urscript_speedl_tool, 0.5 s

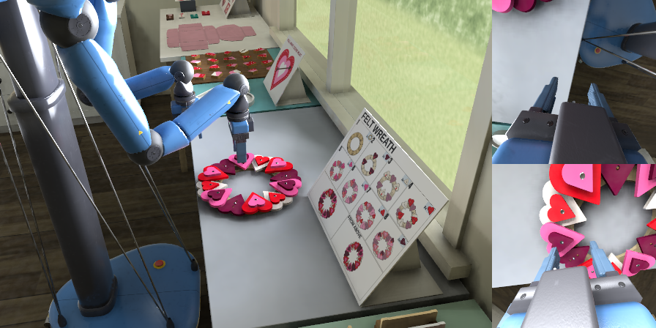R -50 728 1232, 0 100 0, 17 0 -98, 61. L -222 729 1363, 0 100 0, -98 0 -18, 61. Base. Camera 795, -2 53 85, 100 4 0

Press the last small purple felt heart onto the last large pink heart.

speedl(in_tool([-0.115, 0.254, -0.002, 0.00, -0.01, -0.01]), a=5) # right
rq_move(1) # right
speedl(in_tool([0.000, 0.000, 0.000, 0.00, 0.00, 0.00]), a=5) # left
rq_move(91) # left
set_base([0.000, 0.000, 0.000])
